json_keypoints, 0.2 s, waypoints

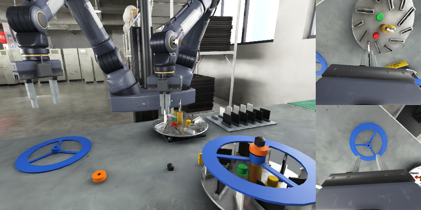R 401 -416 172, 0 0 -100, -61 79 0, 46. L 432 -49 110, 0 0 -100, 48 88 0, 3. Base. Camera 976 -228 296, -92 26 -28, 28 96 -3
{"right": {"points": [401.4, -415.7, 292.0, 421.1, -442.4, 172.0, 380.8, -389.6, 172.0]}, "left": {"points": [432.5, -48.9, 229.6, 437.8, -38.7, 109.6, 426.9, -58.8, 109.5]}, "base": [0.0, 0.0, 0.000]}

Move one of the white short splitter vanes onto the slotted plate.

{"right": {"points": [401.5, -415.8, 292.0, 421.1, -442.6, 172.0, 380.9, -389.8, 172.0]}, "left": {"points": [432.9, -48.3, 212.8, 437.4, -39.0, 92.9, 428.0, -56.6, 92.8]}}
